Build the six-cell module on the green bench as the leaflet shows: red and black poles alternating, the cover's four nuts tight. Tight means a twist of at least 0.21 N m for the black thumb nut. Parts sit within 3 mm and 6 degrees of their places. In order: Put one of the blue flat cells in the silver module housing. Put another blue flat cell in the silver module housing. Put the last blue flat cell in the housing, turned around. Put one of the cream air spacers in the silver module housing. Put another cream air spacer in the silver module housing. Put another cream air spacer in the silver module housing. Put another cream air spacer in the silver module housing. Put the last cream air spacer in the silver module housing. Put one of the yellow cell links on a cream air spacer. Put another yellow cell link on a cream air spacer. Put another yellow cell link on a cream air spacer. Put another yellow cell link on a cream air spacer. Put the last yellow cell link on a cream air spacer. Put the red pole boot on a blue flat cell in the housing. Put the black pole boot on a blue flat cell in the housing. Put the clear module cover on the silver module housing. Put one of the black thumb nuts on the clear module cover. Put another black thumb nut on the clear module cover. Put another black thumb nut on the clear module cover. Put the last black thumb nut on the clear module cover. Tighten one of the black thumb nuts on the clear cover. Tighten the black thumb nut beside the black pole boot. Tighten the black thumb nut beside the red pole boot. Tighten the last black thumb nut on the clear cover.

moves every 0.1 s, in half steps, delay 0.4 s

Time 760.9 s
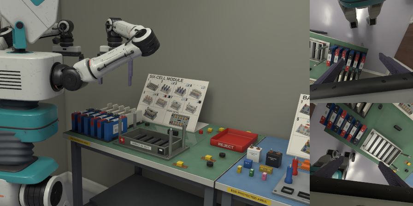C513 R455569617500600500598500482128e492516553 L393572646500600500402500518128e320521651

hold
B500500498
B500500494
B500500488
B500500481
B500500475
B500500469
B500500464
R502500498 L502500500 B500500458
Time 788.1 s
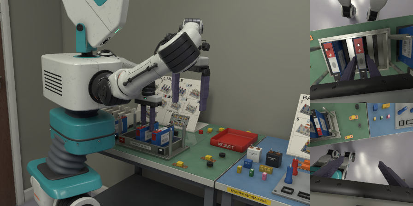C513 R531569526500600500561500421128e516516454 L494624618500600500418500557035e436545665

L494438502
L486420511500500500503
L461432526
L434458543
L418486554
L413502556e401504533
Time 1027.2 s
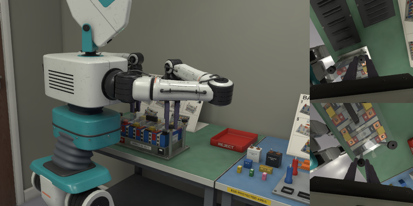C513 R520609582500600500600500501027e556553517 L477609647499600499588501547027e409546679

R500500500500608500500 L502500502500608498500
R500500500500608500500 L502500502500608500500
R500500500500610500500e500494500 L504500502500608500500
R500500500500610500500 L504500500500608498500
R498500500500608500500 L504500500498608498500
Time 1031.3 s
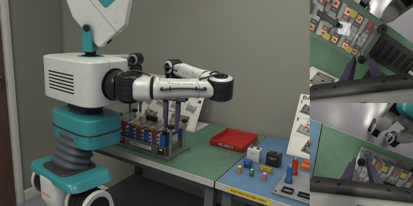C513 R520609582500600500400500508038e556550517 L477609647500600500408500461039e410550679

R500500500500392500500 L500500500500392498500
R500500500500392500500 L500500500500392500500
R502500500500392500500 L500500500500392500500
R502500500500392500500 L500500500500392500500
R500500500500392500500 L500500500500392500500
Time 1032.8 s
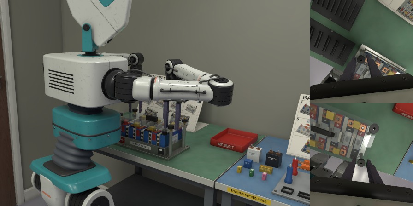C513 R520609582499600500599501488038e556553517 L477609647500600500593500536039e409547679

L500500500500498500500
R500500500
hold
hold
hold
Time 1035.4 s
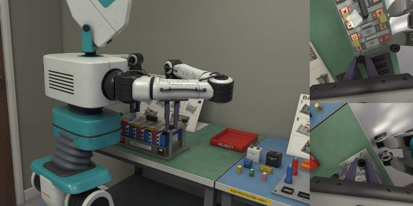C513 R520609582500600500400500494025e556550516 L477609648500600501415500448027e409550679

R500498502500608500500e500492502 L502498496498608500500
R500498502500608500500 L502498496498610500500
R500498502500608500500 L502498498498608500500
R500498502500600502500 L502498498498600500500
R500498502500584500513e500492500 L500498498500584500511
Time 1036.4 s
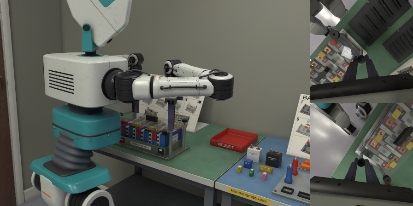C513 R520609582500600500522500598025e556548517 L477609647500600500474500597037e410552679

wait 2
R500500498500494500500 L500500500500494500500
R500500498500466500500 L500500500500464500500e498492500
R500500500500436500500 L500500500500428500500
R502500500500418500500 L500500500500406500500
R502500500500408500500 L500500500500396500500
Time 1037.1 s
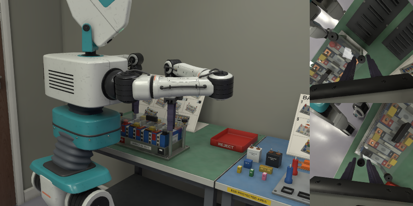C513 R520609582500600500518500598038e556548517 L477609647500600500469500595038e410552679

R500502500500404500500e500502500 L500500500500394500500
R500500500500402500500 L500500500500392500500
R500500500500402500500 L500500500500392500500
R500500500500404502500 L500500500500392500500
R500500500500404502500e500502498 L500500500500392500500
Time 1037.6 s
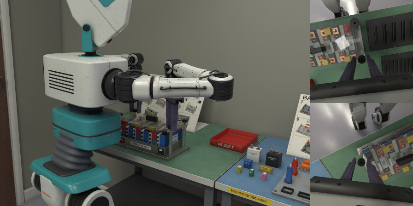C513 R520609582500600500439500579038e556549517 L477609647500600500405500533038e410551679

R500500500500404500500 L500500500500392500500
R500500500502402500500 L500500500500392500500e498488500
R500500500500402500500 L500500500500392500500
R500500500500404500500e500496500 L500498500500392500500
R500500500500404500500 L500500500500392500500
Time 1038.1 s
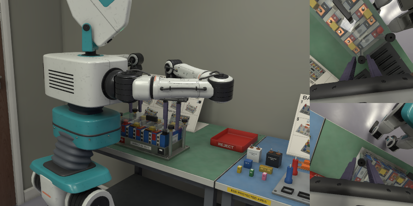C513 R520609582500600500400500508038e556550517 L477609647500600500418500443038e410550679

R500500500500404500500 L500500500500392500500
R500500500500402500500 L500500500502392500500
R500500500500402500500 L500500500502392500500
R500500500500404500500 L500500500500392500500
R500500500500404500500 L500500500500392500500
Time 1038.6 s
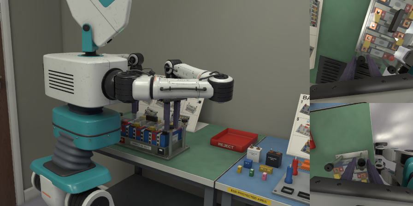C513 R520609582500600500434500425038e556551517 L477609647500600500507500400038e409549679

R500500500500404500500e500500502 L500500500500392500500
R500500500500402500500 L500500500500392500500
R500500500500402500500 L500500500500392500500
R500500500500404500500 L500500500500392500500
R500500500500406500500e500498500 L500500500500392500500e496488500
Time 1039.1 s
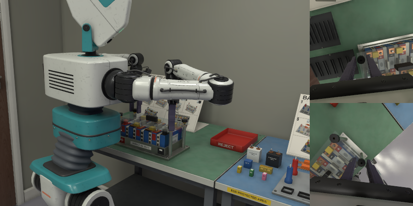C513 R520609582500600500521500402038e556552517 L477609647500600500589500455038e409548679

R500500500500412500500 L500500500500400500500
R500500500500424500477 L500500500500416502477
R500500500500454500500 L500500500500450502500
R500500500
hold
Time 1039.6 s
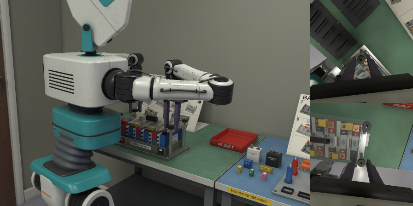C513 R520609582500600500593500462038e556553517 L477609647500600500581500559038e409546679

hold
hold
hold
hold
R500500500500536500500 L500500500500536498500
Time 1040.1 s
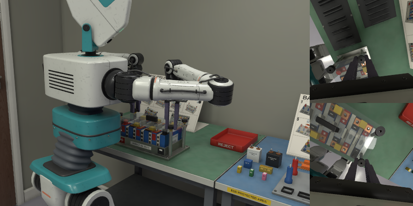C513 R520609582500600500597500475025e556553517 L477609647499600500572501569025e409546679

R500500500500572500500 L500500500500572498500
R500500500500592500500 L500500500500592500500
R500500500498600500500e502494502 L502500500500600500500
R500500500498604500500 L502500500500604498500
R500500500500604500500 L502500500500604500500
R500500500500604500500 L502500500500604500500
R500500500500604500500e500494502 L502500500498604500500
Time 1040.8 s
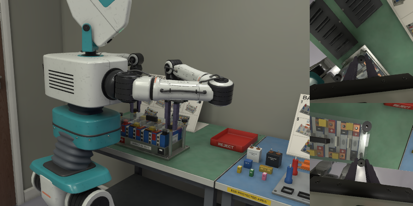C513 R520609582500600500569500427025e556553517 L477609647499600500598501521025e409547679

R498500502500604500500 L502500500498604500500
R498500502500604500500 L502500500498604500500
R498500502500604500500e498492502 L504500500498604500500
R500500502500604500500 L504500500498604500500
R500500502500604502500 L504500500498604498500e498498500
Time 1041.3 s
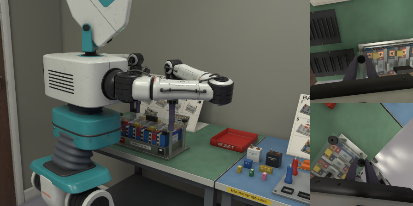C513 R520609582500600500476500403025e556552517 L477609647499600500571501429025e409548679

R500500502500604502500 L504500500498604498500
R500500502500604500500 L504500498498604500500
R500500502500606500500e500490500 L504500498498606500500
R500500502500606502500 L504500498498606500500
R500500502500604502500 L504500498498604500500
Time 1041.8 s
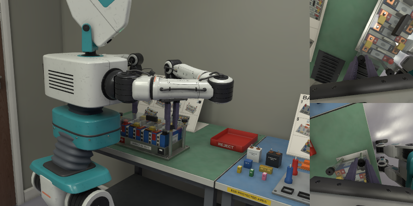C513 R520609582500600500403500477025e556551517 L477609648500600501470501405025e409549679

R500500502500604500500 L504500498498604500500
R502500502500604500500 L502500498498604500500
R502500502500600500500 L502500498498600500500
R502500502500594500500e500494500 L502500498498594502500
R502500502500586500500 L502500498498586502500
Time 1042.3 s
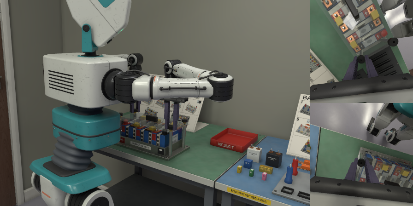C513 R520609582500600500421500562025e556549517 L477610648500600501406501465025e409551679

R502500502500578500500 L502500498498578500500
R502500502500568500500 L502500498500568500500
R502500502500558500500 L502500498500558500500
R502500502500548500500e500492498 L502500498500548500500
R502500500500540500500 L500500498500540500500
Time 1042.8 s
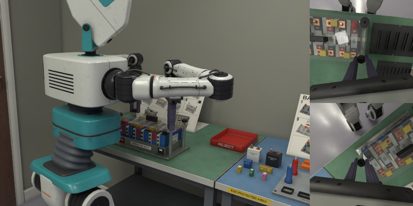C513 R520609582500600500498500600025e556549517 L477610648500600500414500550025e409551679

R502500500500534500500 L500500498500532500500
R502500500500526500500 L500500498500526500500
R502500500500516500500 L500500498500518500500
hold
hold
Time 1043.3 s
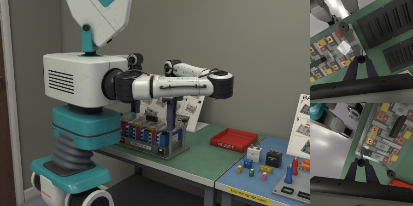C513 R520609582500600500545500589025e556548517 L477610648500600500446500584025e409552679

R502500500500504500517 L500500498500504500517
hold
hold
R500500500
hold
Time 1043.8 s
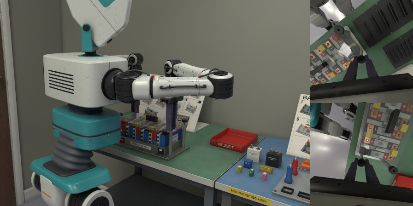C513 R520609582500600500550500587025e556548516 L477610648500600500452500588025e409552679

hold
R500496500 L500496502
R500482500 L500484502
R500466502500496500500 L500466500500496500500e504476498
R502442504500474500500 L498444496500476500500e502462498
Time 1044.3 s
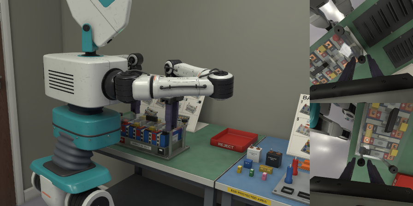C513 R520609582500600500551500586042e556548516 L477610647500600500453500588042e409552679

R506430508500446500500 L494430492500454500500
R509450512500420500500 L491448486500430500500
R511482516500404500500 L489478483498410500500
R513500517500396500500 L487496483498400502500
R513504517500394500500 L487502483500398502500
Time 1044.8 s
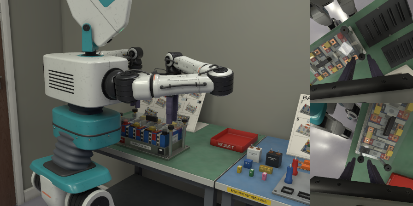C513 R521596583500600500524500597042e556543518 L476596646501600500433500574042e410545679

R511504517502396500500e500506510 L487504481500400500500
R511504516502396500500e500504510 L487506481500400500500e490486500
R513504515500394498500e501508514 L487506483500398500500
R513504517500394500500e501508514 L487504483500398500500
R511504517500394500500 L487504483498400500500
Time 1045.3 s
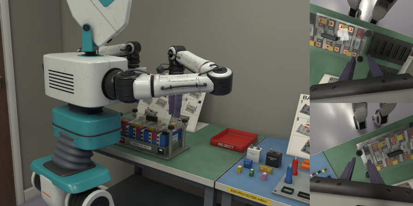C513 R524596588499600500440500580042e556545522 L473595642500600500400500498042e409542678

R511504517502394500500 L487504483498400500500
R511504517502394500500 L487504483500398500500
R511504516500394500500 L487504481500398500500
R511504516500396500500e498490506 L487504481500400500500e496480496
R511504516500396500500e498482506 L487504483500400500500
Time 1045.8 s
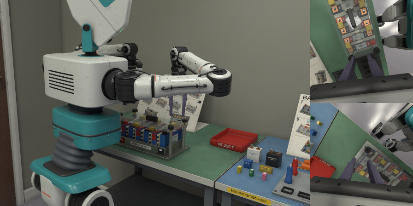C513 R527597592500600500400500491042e556547526 L469597637500600500445500417042e407538678

R513504517502394500500e498496510 L487502483500400500500
R513504517502394500500e500508508 L487504481500400500500
R511504516500394500500e499506514 L489504481500398500500
R511504516500394500500 L487504483500398500500
R513504517500394500500 L487504483500400500500
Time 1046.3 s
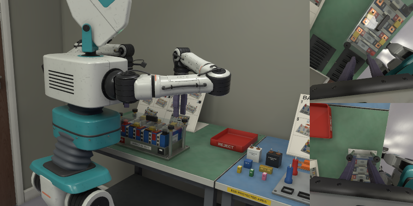C513 R530598597500600500454500411042e556547528 L466598632500600500537500407042e406533677

R513504517502394500500 L487504483500400500500
R511504516502396500500 L489504483498402500500
R511504516500396498500 L489504484498408500500
R511504517500396498500 L491504488500432500500e498478494
R511504516500402500500 L494502492500456500500
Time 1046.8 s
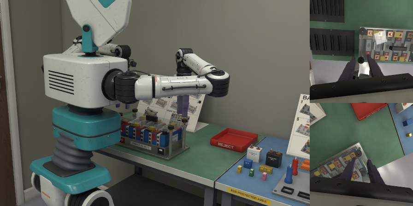C513 R533599601499600500552500414042e556549532 L462599627500600500598500478042e406528676

R509504512500426500500 L498500496500478500500
R504502508500454500500
R502500504502478500500 L500500500
hold
hold
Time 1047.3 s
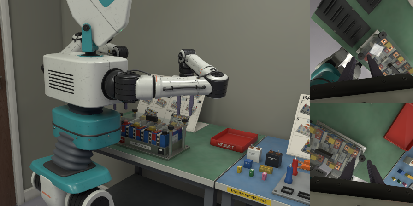C513 R536600605500600499599500487042e555551535 L460600624500600500594500533042e405524674

R500500500500500500500
hold
R500504500500498500500 L500502500500498500500
R500516500500494498500 L498518500500486500500
R500530498500488498500 L498534498500476502500
R500534500 L498536498500482502500
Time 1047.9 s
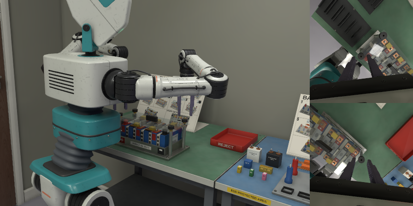C513 R537600606500600500600500497042e555551535 L460600624500600500594500533042e405524674

R500530500 L500530500
R500520500500500500500 L500520500
R500510500 L500510500
L500504500
R502502500
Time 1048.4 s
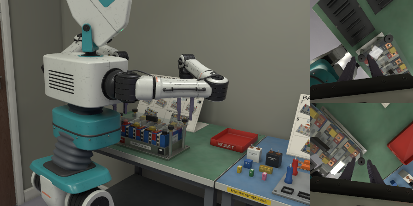C513 R537607606500600500600500503042e556554535 L460607624499600500589501545042e407526675

hold
R500500500500500500473 L500500500500500498473
hold
hold
hold
hold
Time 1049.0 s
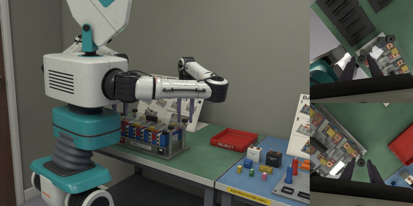C513 R537608606500600500600500503042e556555534 L460609624499600500589500545042e407527675

hold
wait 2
R500500500500536500500e500490502 L500500500500536502500
R500500500500576500500 L500500500500574502500
R500500500500596500500 L500500500500594500500
R500500500500602500500 L500500500498604500500
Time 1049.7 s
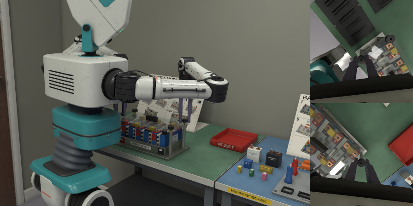C513 R537608606500600500600500503026e556555534 L460609624500600500589500545027e407527675

R500500500500606500500 L500500500500608500500e502514504
R500500500500608500500 L500500500500608500500
R500500500500610502500 L500500500500608500500
R498500500500610502500 L500500500500608500500
R498500500500608500500 L500500500500608500500
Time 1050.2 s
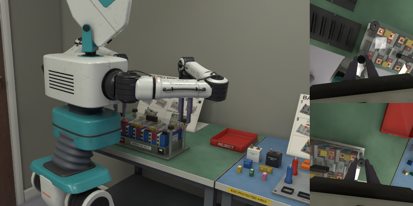C513 R537608606500600500574499432026e556554534 L460609624500600500595500469027e408531676

R498500500500608500500 L500500500500608500500e500508502
R498500500500608500500 L502500500500610500500
R498500502500608500500 L502500498500610500500
R498500502500608500500 L502500498500608500500
R498500502500608500500 L502500498500608500500
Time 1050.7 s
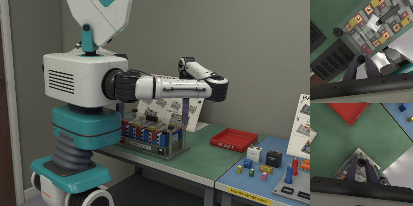C513 R537608606500600500478500402026e556554534 L460609624500600500522500402027e408536678

R500500502500608500500e500494498 L502500498500608500500e504508500
R500500502502608500500 L500500498500608500500
R500500502502608500500 L500500498498608500500
R500500502500610500500 L500498498498610500500
R500500502500610500500 L500498498500610500500
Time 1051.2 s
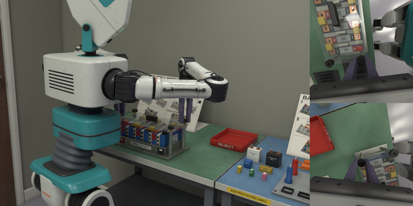C513 R537609605500600499405500469026e556554534 L460609624500600500427500432027e408540678

R500500502500608500500 L500498498500608500500e502504500
R502500502500608498500 L500498498498608500500
R502500502500608498500 L500498498500608500500
R502500502500608498500 L500498498500608500500
R502500502500608498500e500492502 L500498498500608500500
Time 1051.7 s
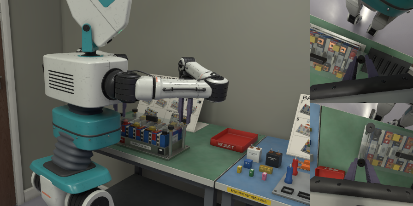C513 R536609606500600500425500566026e556554534 L460609624500600500404500529027e409543679

R502500502500600498500 L500498498500600500500
R502500500500586500511 L498498498500586500511
R502500500500550500500 L498498498500550500500
R502500500500518498500 L498498498500516502500
L500500500
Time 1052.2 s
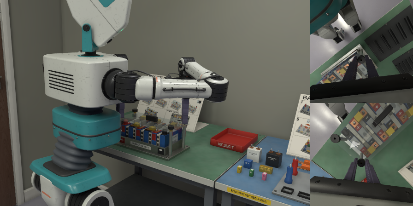C513 R536609606500600500526500597026e556553534 L460609624500600500483500599027e409547679

L502502502500500500500
R500500500 L500500500
hold
L500500500
R500500500500492500500 L500500500500494500500
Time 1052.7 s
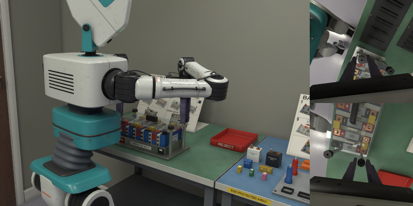C513 R537609606501600500548500588037e556553534 L460609624500600500506500600038e410547679

R500500500500462500500 L500500500500462500500e498490500
R500500500500430500500 L500500500500428500500
R500500500500408500500 L500500500500408500500
R500500500500396500500 L500500500500396500500
R500500500500392500500 L500500500500392500500e496486500
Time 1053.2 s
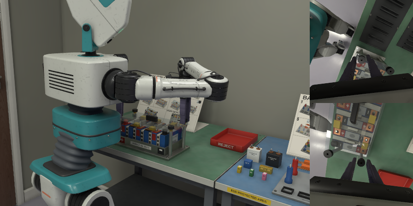C513 R537609606501600500542500591037e556553534 L460609624500600500500500600038e409547679

R500500500500392500500 L500500500500392500500
R500500500500392500500 L500500500500392500500
R500500500500392500500 L500500500500392500500
R500500500500392500500 L500500500500392500500e496486500
R500500500500392500500 L500500500500392500500
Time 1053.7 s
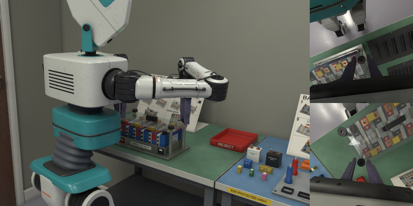C513 R537609606500600500452500588037e556554534 L460609624500600500420500560038e409544679

R500500500500390500500 L500500500500392500500
R500500500500390500500e500494500 L500500500500392500500
R500500500500392500500 L500500500500392500500
R500500500500392500500 L500500500500390500500e496482498
R500500500500392500500 L500500500500390500500
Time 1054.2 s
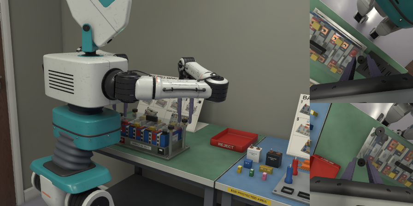C513 R537609606500600500400500504037e556555534 L460609624500600500408500461038e409541678

R500500500500392500500 L500500500500392500500
R500500500500392500500 L500500500500392500500
R500500500498392500500 L500500500502392500500e498482498
R500500500498392500500 L500500500502392500500
R500500500500392500500 L500498500500392500500
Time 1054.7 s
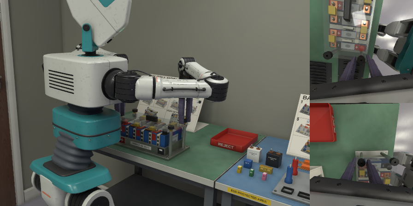C513 R537609606500600500446500416037e556554534 L460609624500600500487500401038e408537678

R500500500500392500500 L500500500500392500500e498482496
R500500500500392500500 L500500500500392500500
R500500500500392500500 L500500500500392500500
R500500498500392500500 L500500500500394500500
R500500498500400500500 L500500500500402500500e498480494
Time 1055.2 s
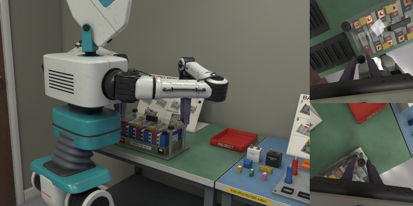C513 R537609606500600500545500411037e556554534 L460609624500600500579500439038e408532677

R500500500500416500477e500496500 L500500500500414500477
R500500500500450500500 L500500500500450500500
L500500500500484502500
hold
L500500498500500500500
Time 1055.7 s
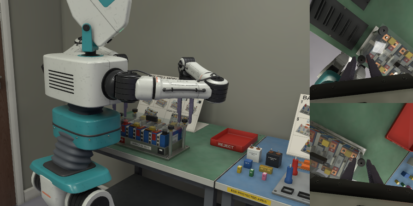C513 R537609606500600500599500489037e556555534 L460609624500600500595500531038e407528675

hold
hold
hold
R500500500500536500500 L500500498500538500500
R500500500500574500500 L500500498500576500500
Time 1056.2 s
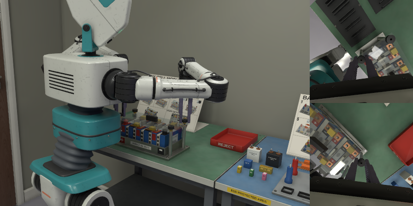C513 R537609606500600500600500503025e556554534 L460609624500600500589500545026e407527675

R500500500500594500500 L500500500498594500500
R500500500500604500500 L500500500498604500500
R500500500500608500500 L500500500500608500500e502514504
R500500500500608500500 L500500500500608500500
R500500500500608500500 L500500500500608500500
R500500500498610500500e500494502 L500500500500608500500
